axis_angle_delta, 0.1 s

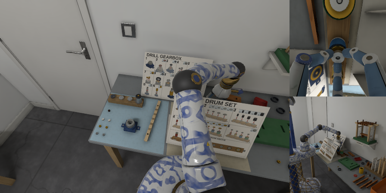R 580 -137 112, 0 -1 -100, -88 47 -1, 20, tips 0 -18 146, 17 9 146, -15 8 146. Base. Camera 15 167 780, 61 13 -78, 20 -98 0

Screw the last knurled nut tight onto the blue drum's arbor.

position: -0.1 0.0 0.1; rotation: -0.01 0.01 -1.00 3.0; gripper: 0.6; thumb: 0.0 2.2 -1.2; index: -2.9 -1.6 -2.0; middle: 2.6 -1.5 -1.8
base: 0.0 0.0 0.0
